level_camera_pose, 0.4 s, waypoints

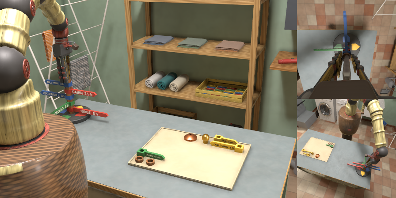R -434 582 1678, 0 100 0, 41 0 91, 31. Base. Camera 1619, -2 39 92, 100 4 0
R391646669500600500541500591031 B500500500

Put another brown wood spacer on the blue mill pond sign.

R391646669500600500541500591046
